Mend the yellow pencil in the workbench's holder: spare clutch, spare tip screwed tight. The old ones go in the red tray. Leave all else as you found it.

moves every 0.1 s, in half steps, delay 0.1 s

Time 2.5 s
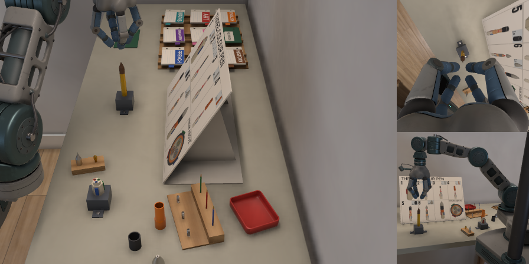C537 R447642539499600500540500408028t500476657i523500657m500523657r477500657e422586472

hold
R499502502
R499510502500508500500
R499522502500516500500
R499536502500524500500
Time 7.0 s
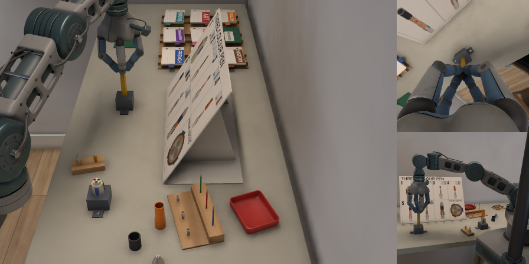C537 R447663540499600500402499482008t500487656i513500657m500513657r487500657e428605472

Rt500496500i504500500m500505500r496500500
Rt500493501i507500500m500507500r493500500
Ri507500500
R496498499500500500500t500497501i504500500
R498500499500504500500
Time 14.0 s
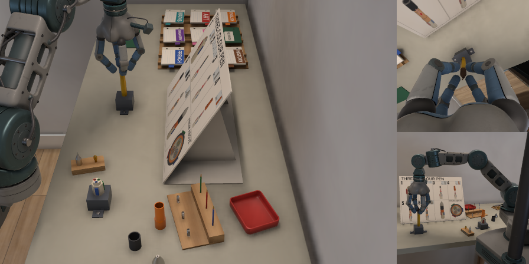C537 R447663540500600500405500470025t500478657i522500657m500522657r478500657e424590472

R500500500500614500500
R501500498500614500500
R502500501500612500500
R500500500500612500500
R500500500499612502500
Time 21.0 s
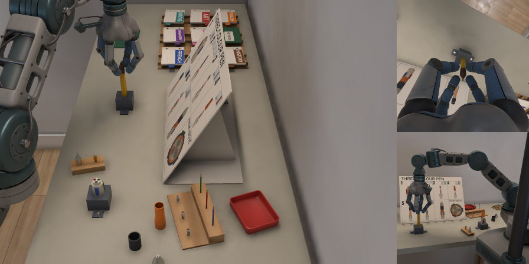C537 R447662540500600500545500589027t500477658i522500657m500523657r477500657e424591471

R500500500500608500500
R500498500500608500500
R500500500500610500500
R500500500500610500500
R500500500502610501500
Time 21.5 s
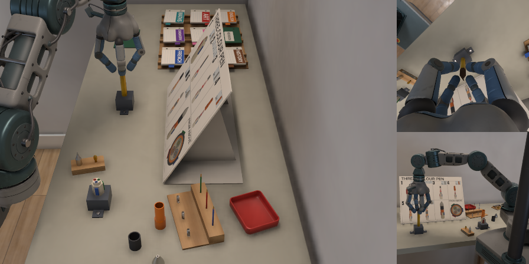C537 R447662540500600499600500508027t500477658i522500657m500523657r477500657e424591472

R501500498502610501500e503504497
R501500498500610500500t500505500i495500500m500496500r504500500
R500500500500610500500m500495500
R499498502500606500500t500505500i495500500r504500500
R500500500500570500500t500505500i495500500m500495500r504500500e501504502
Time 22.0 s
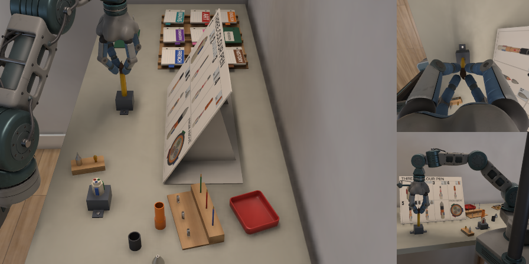C537 R447662540500600500559500420019t500481658i518500657m500519657r480500657e424591471

Rt500505500i495500500m500495500r504500500
R501500498500504500500t500506500i495500500m500495500r504500500
Rt500501500i495500500m500499500r504500501
Rt500504498i495500497m500495497r504500498
R500500500500494500500t500510494i486500492m500485492r513500493
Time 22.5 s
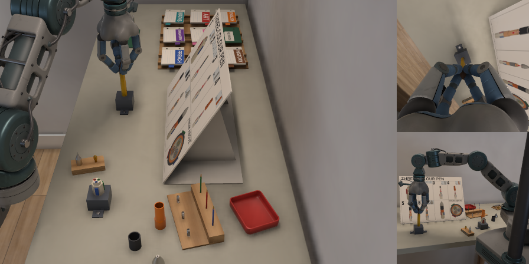C537 R447662540500600500541500409012t500486658i514500659m500516658r484500658e424591471

R500500500500458500500t500515491i478500486m500477487r521500487
R500500500500416500500t500516490i477500485m500476485r523500485
R500500500500394500500t500515491r522500486
R500498500500390500500
R500498500500388500500m500477486e499502498
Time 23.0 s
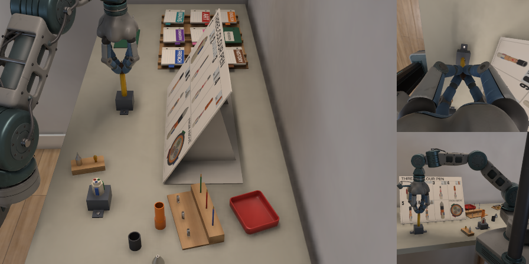C537 R447662540500600500581500441008t500487657i513500657m500514657r486500657e424591472

R500498500500388500500
R500498500500388500500
R500500500500390500500e500504500
R501500498500390500500
R501500498500388500500
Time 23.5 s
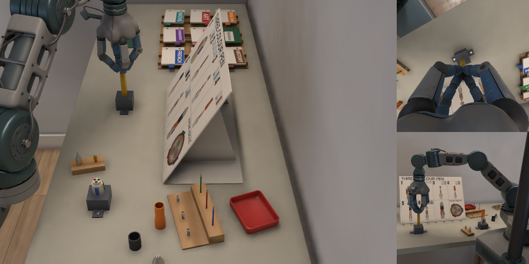C537 R447662540500600500588500548008t500487657i513500657m500514657r486500657e424591472

R500500500500388500500
R500500500500390500500e502506501
R500500500500390500500
R500498500500388500500
R500500500498388499500
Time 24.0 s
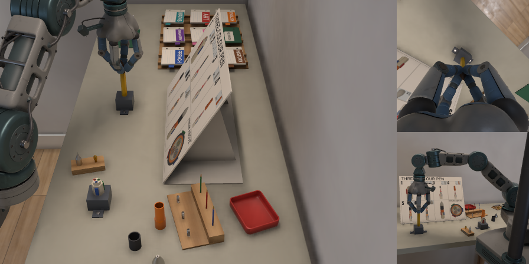C537 R447662540500600500504500600008t500487657i513500657m500514657r486500657e424592471

R500500500500388500500
R498498499500388500500e500506500
R500498500500388500500
R500500500500390500500
R500500500500390500500
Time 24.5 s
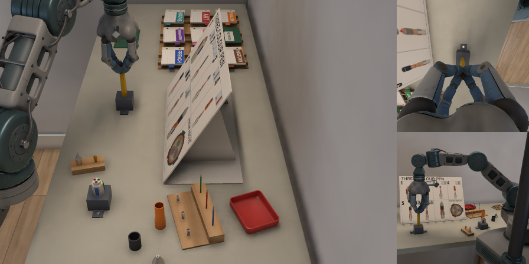C537 R447662540500600500422500562008t500487657i513500657m500514657r486500657e424592471

R500500500501388498500
R498500499501388498500
R498500499500388500500e499504498
R500500500500390500500
R500500500500390500500t500514493
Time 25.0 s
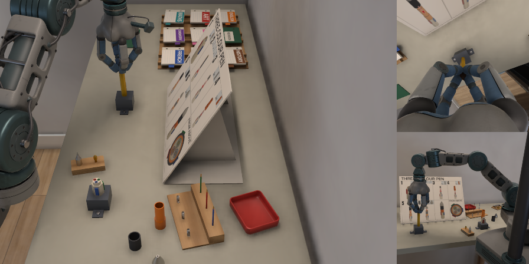C537 R447662540500600500406500465008t500487657i513500657m500514657r486500657e424592471

R500496500500394500500
R500486500500430500500
R500476500500472500500
R500480500
hold
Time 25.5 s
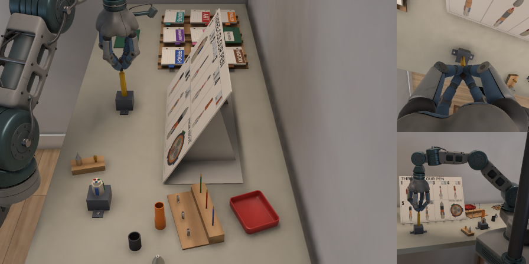C537 R447659540500600500454500411008t500487657i513500657m500514657r486500657e424590471

hold
hold
R500484500500508500500e499504496
R501468496500516500500
R510462482503524497500
R516466467509530492500
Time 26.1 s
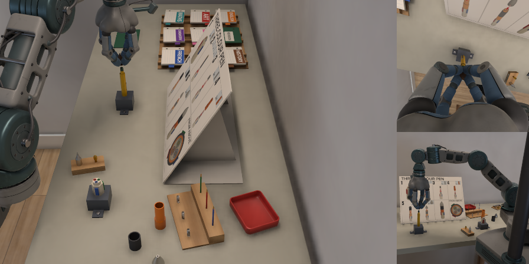C537 R447655539500600500449500414008t500487657i513500657m500514657r486500657e424590471

R524478447514530488500
R533490431515530486500
R537498425517530484500
R534498427519528485500
R534498427521528485500
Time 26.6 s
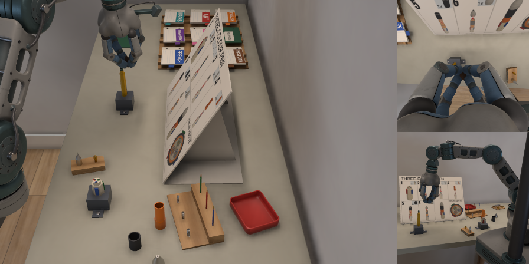C537 R454651527510599509430514430008t500487657i513500657m500514657r486500657e418582453

R534498427520528487500e465482414
R534498427522528490500
R534498427522526490500
R537498425524526490500
R537500425524526490500
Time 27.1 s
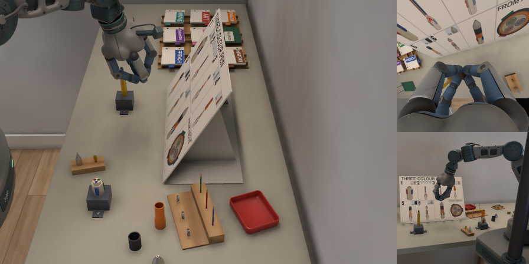C537 R465650506528593525417536458008t500487657i513500657m500514657r486500657e409576430

R536500423524526490500
R537500419523528492500
R535500410521528494500
R534500402518528495500
R530502398511528497500t500514492i478501486r522501486
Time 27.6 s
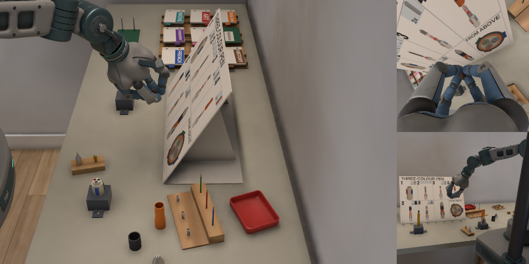C537 R474650487541584535413548487008t500487657i513500657m500514657r486500657e400571413

R529504398504526499500
R525504397500526500500
R521504396496526501500
R521504396494526500500
R524506399494524500500
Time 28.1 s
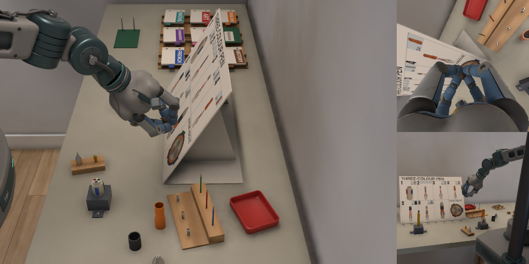C537 R482650457552581527415550514008t500487657i513500657m500514657r486500657e393569403

R536508402494524500500
R548512410493526502500
R569516431494524505500
R588518451496522507500
R601522476495518511500e594538526
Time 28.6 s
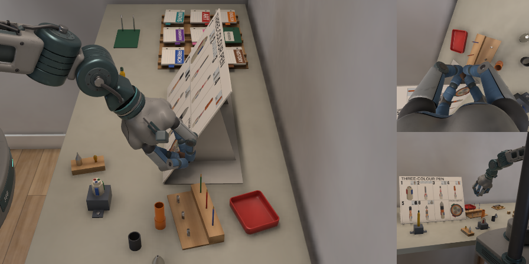C537 R494653432555583511419550530008t500487657i513500657m500514657r486500657e397570401

R605524498495514511500
R602522510497510511500i478501486r522501486
R597520512497508510500i478501486r522501486
R574516510498508508500i478501486r523501486
R550510509499506504500i478501486r523501486
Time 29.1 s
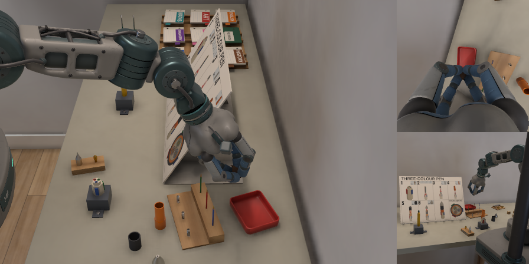C537 R518659429547588502418543538008t500487657i513500657m500514657r486500657e425581409

R524504505i478501486r523501486
Ri478501486r523501486
R500498500500500500500i478501486r523501486
Ri478501486r523501486
Ri478501486r523501486
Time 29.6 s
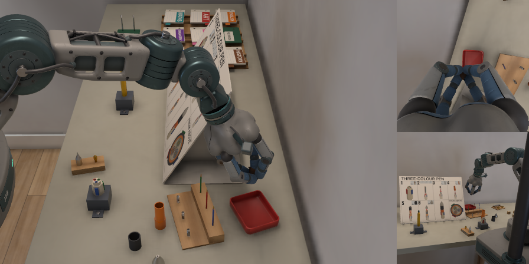C537 R527661430544590500418540541008t500487657i513500657m500514657r486500657e432584411

R500504500i478501486r523501486
R504520499500500506500i478501486r523501486
R511540499500500515500i478501486r523501486
R519564499500500521500i478501486r523501486
R521580500501498525500i478501486r523501486
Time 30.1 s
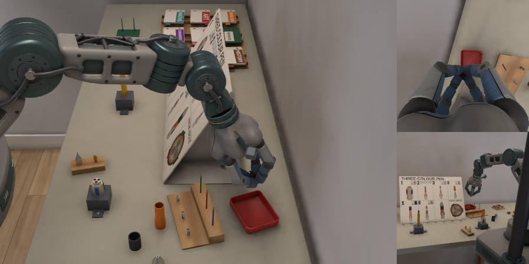C537 R528665430539592500416536541008t500487657i513500657m500514657r486500657e436586412

R519578499499498523500i478501486r523501486
R515564498499500516500i478501486r523501486e553548512
R508548500501500511500i478501486r523501486e534542504
R506540500500500506500i478501486r523501486
R505536497t500513493i478501486r523501486
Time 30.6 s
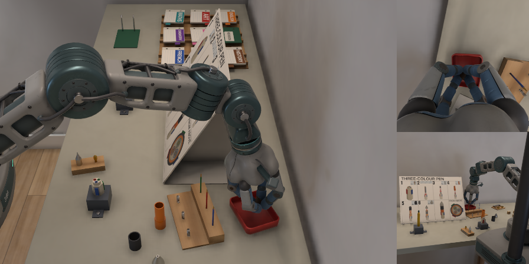C537 R532683431522598500410520540008t500487657i513500657m500514657r486500657e451599415

R502530501t500510495i483501490m500482490r518501490
R500518500t500503498i494500497m500494497r506500497
Rt500499500i501500500m500501500r499500500
Rt500497500i503500500m500503500r497500500
Rt500495500i505500500m500505500r495500500
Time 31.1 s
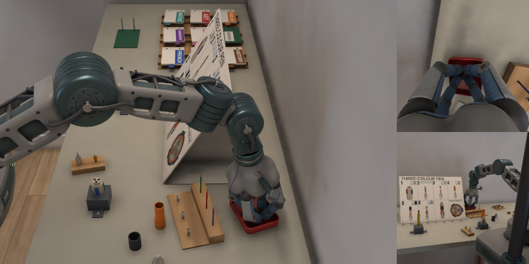C537 R533690430521598500410519540011t500486657i514500657m500516657r484500657e453602416

Rt500494500i506500500m500505500r494500500
Rr497500500
Rt500498500m500504500
Ri501500500r501500500
Rm500503501
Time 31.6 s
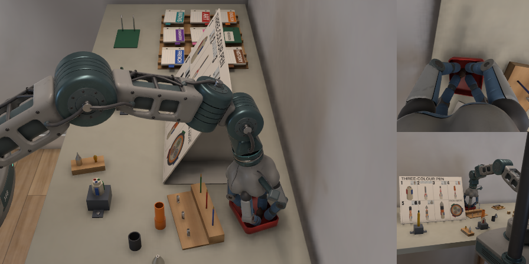C537 R533690430521598500410519540023t500479657i521500657m500521657r479500657e453602416

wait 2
R500478500t500499500i501500500m500504501r498500500
R499452502501500498500
R496426501500500492500t500499500i501500500m500500501
R488412498501500484500i501500500m500498500
R472402496501500477500
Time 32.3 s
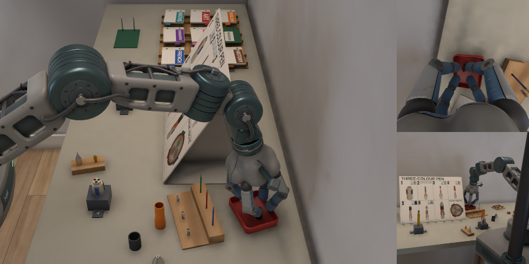C537 R533681431523597500411522540027t500479657i521500657m500525658r478500657e450597415

R453404496500498473500
R428422495502498473500
R409444491505496476500e376444461
R397464490506494481500e374452460
R391478494505494485500e380460468
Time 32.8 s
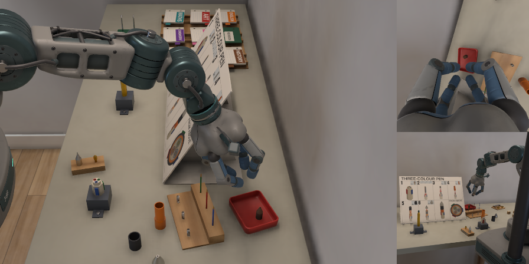C537 R521660429544590501417540539025t500478657i522500658m500523658r478500657e423579408

R393484510506492487500
R396486525509490490500
R411488553510486495500
R429490577509482498500
R451492594510482501500
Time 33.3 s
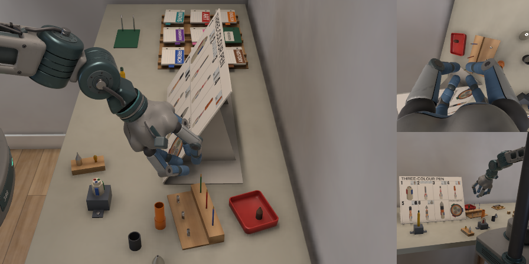C537 R491653434556582512420549536025t500478657i522500658m500523658r478500657e394570401

R467494603511482503500
R478496608511480505500
R480496609511480503500
R479496606510482503500e521510527
R474494607505484504500e521512534
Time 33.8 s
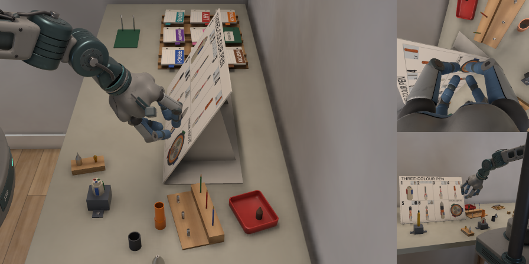C537 R481652462551581530414545526025t500478657i522500658m500523658r478500657e394569405

R470496606500484508500
R468498605495486511500
R463500604488486513500
R456498604483488516500
R453500601478488518500
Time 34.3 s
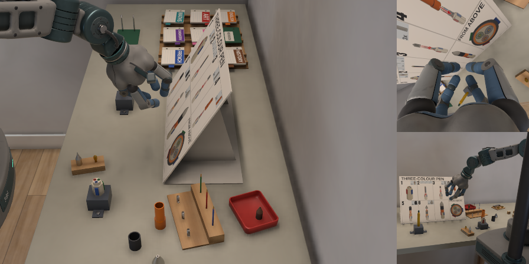C537 R472651490540585534408538512025t500478657i522500658m500523658r478500657e403572416

R451500600475488520500e545528595
R451500602475488522500e544534603
R451502602477488522500e546536612
R453502601477488522500e543540620
R452504598477488522500
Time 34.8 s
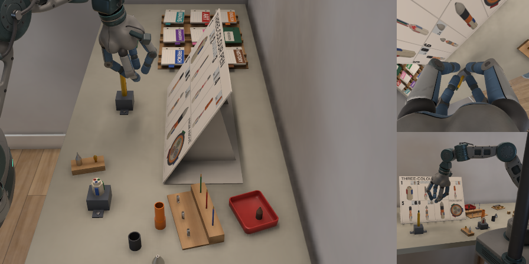C537 R459651517519597517402520495025t500478657i522500658m500523658r478500657e415579442

R453512593479488521500
R459522582484490518500
R474534553490492514500
R489544524494496507500t500505500i495500500m500494499r504500500
R496542507
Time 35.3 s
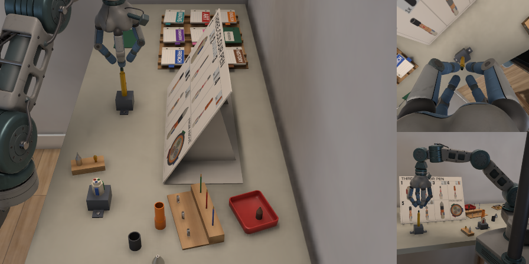C537 R447656539501600501401501484025t500478657i522500658m500523658r478500657e423590470

R499534502t500505500i495500500m500494500r504500500
R501520498t500505500i495500500m500495500r504500500
Rt500505500i495500500m500495500r504500500
Rt500505500i495500500m500495500r504500500
Rt500505500i495500500m500495500r504500500
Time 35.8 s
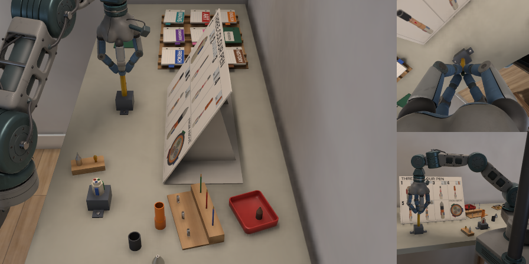C537 R447663540500600500401500484011t500485657i516500658m500515657r483500657e424593471

Rt500501500i495500500m500499500r504500500
R495500496t500500499i494500499m500500499r505500500
R492500493t500508496i489500494m500488494r510500495
R493496494t500523486i469500477m500467477r530500479
R499492496t500534475i455500457m500453458r544500459
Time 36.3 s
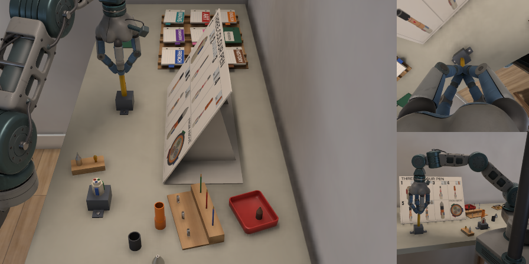C537 R446663539500600500401500483007t500488658i511500659m500514658r487500658e423592471

R497488495t500536470i452500450m500451451r548500451
R497486497i454500452
R497484497t500535472r548500450
R497484497i455500454
R497482495i456500454
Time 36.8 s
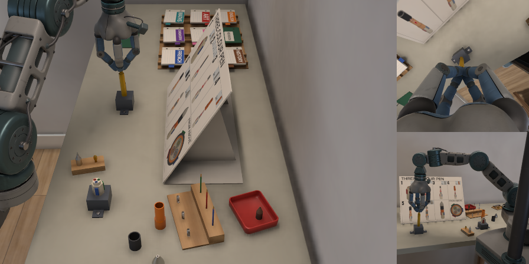C537 R446660538500600500401500484000t500491656i507500656m500510657r487500658e423591470

R497484497
R499490498
hold
hold
Rt500534473i456500456m499452452r549500449
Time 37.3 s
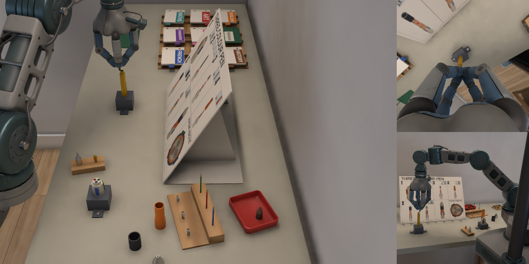C537 R446657538500600500401500483000t500491656i507500656m500510657r487500658e423590469

hold
hold
Rt499534473m499452452r550500448
R500498500t499533473i457500456m499452452
R501482496502500499500t499533473m498452452
R506464487503502497500t499533473m498452451e494488484
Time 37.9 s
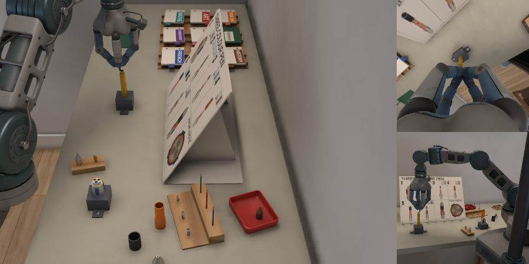C537 R446657538500600500401500483000t500491656i507500656m500510657r487500658e423590470

R521466458509506490500t499533473m498452451r550500447e481476451
R538482428515510484500t499533474m498452452
R547490407521512479500t499533474i457500457m498452452
R547494406521512477500t499533474m498452452
R547496406521512477500t499533474m498452452
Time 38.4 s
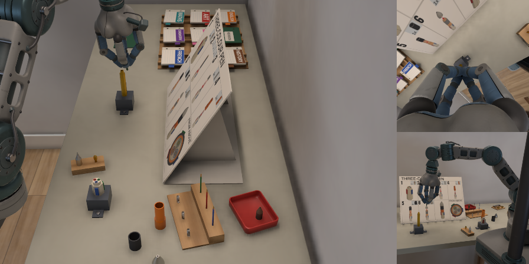C537 R452651527509599508401510489000t500491656i507500656m500510657r487500658e418582452

R549494406523512480500t499533474m498452452r550500446
R550494404523510480500t499533474m498452452
R549496406523510480500t499533474m498452452e450480408
R547496407522512482500t499533474i457500458m497452452
R545496405522512484500t499533474m497452452
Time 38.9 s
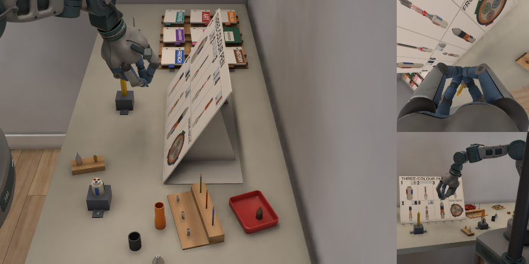C537 R467650500532590529405532505000t500491656i507500656m500510657r487500658e406574424

R544498402517512486500t499533474m497452451r550500445
R538500401510512488500t499533474m497452451
R532502399503514490500t498533474i458500459m497452452
R529502398498514493500t498533474m497452452
R524502399493514496500t498533474m497452451r550500444
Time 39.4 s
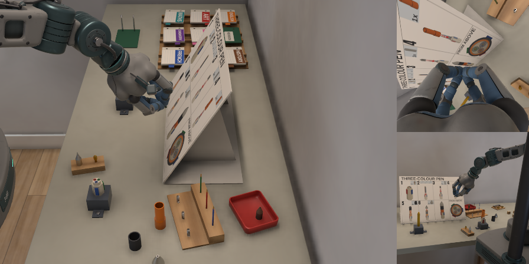C537 R478649474547581535412542520000t500491656i507500656m500510657r487500658e396570408

R520504398490516497500t498533474m497452451e475498478
R520506399489516497500t498533474m497452451e476500482
R520506399489516497500t498533475i458500460m497452452
R531506403488518498500t498533475m497452452
R543510411489518501500t498533474m497452451
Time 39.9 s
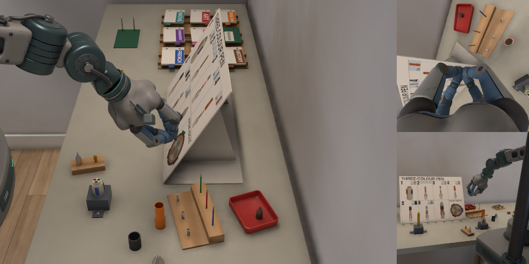C537 R484651446554581521417548529000t500491656i507500656m500510657r487500657e390569401

R563514429491516503500t498533474m497452451r550500443
R583516452490514505500t498533474m497452451
R598520479491512510500t498533475i459500461m497452452
R602520501495510511500t498533475m497452452
R600518513497510511500t498533475m497452452e604546535
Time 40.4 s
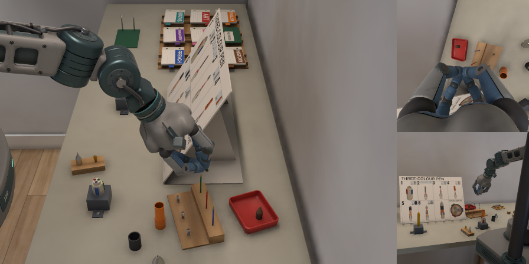C537 R503654429552585506419547536000t500491656i507500656m500510657r487500657e405573403

R592516519497508510500t498533475m496452452
R572514517498506508500t498533475i459500462m496452452
R552510514498504506500t498533475m496452452
R527504506t498533475m496452452r551500442
Rt498533475m496452452
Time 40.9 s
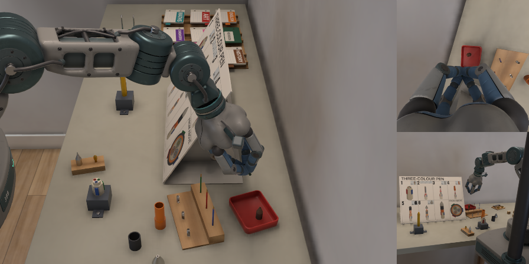C537 R524659433543590501417539540000t500491656i507500656m500510657r487500657e429583411

Rt498533475m496452452
Rt498533475m496452452
R500502500t498533475i460500463m496452452
R503518503501500504500t498533475m496452452
R508536509502500509500t498533475m496452452r551500441
